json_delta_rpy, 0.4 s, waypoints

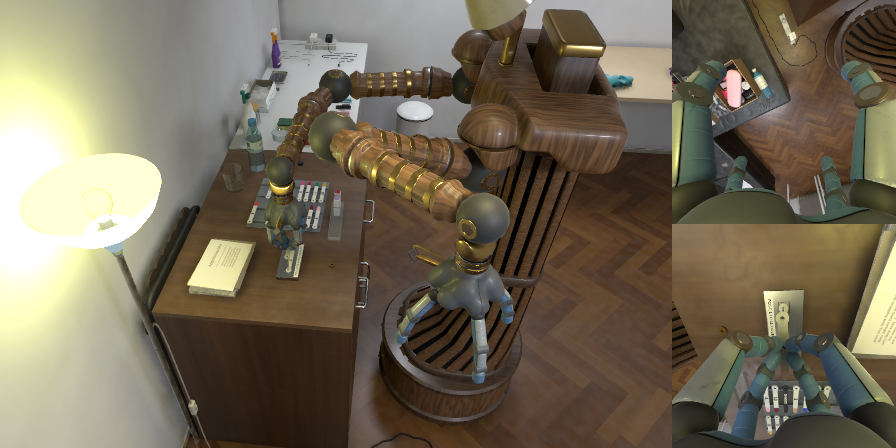R 624 232 939, -3 2 -100, 72 -70 -3, 13, tips 0 -17 177, 16 1 177, 2 16 177, -15 -2 177. L 162 734 1254, -1 0 -100, 34 -94 0, 195, tips 0 110 179, 110 0 179, 0 -110 179, -110 0 179. Base. Camera 311 1361 2062, 10 -74 -67, -99 -14 0

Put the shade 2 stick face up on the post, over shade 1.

{"right": {"position": {"x": 0.0, "y": 0.0, "z": -20.0}, "rotation": {"roll": -0.1, "pitch": -0.4, "yaw": 1.7}, "grip": 0.00, "thumb": {"thumb_x": 0.0, "thumb_y": 1.9, "thumb_z": -0.9}, "index": {"index_x": -3.9, "index_y": -1.0, "index_z": -1.9}, "middle": {"middle_x": -2.0, "middle_y": -3.9, "middle_z": -2.0}, "ring": {"ring_x": 5.8, "ring_y": 2.0, "ring_z": -3.2}}, "left": {"position": {"x": 0.1, "y": -0.2, "z": 0.4}, "rotation": {"roll": -0.1, "pitch": -0.4, "yaw": -0.3}}, "base": {"forward": -0.1, "left": 0.0, "turn_left": 0.0}}
